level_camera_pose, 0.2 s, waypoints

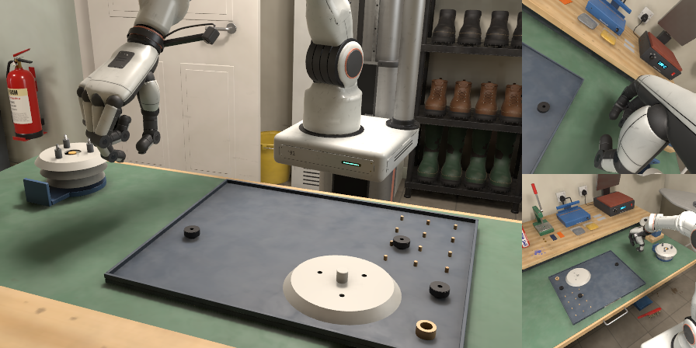R -226 319 891, -2 100 -1, -50 -2 -87, 18, tips 24 39 155, 24 95 156, 9 62 105, -14 58 94, -30 56 84. Base. Camera 1263, 0 36 93, 100 0 0
R444580473498600499450498413018t500500500i500500500m500500500r500500500l500500500 B500500500

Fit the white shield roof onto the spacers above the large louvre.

R455582465499600499449499414018m500500499
